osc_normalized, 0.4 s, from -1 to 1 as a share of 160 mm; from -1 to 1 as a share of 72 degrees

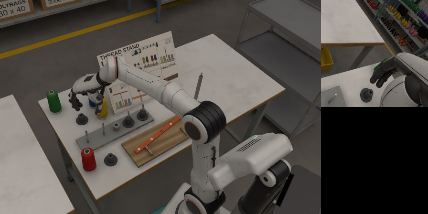R 666 -34 912, -1 0 -100, 96 29 -1, 66, tips 22 23 177, 33 110 178, 9 111 178, -14 57 94, -31 56 84. Base. Camera -16 523 1890, 34 -58 -74, -81 -58 8

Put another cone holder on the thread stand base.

[0.372, -0.050, -0.261, -0.004, 0.003, 0.027, 0.02, 0.000, 0.000, 0.000, 0.000, 0.000, 0.000, 0.000, 0.000, 0.000, 0.000, 0.000, 0.000, 0.000, 0.000, 0.000, 0.000, 0.000, 0.000]
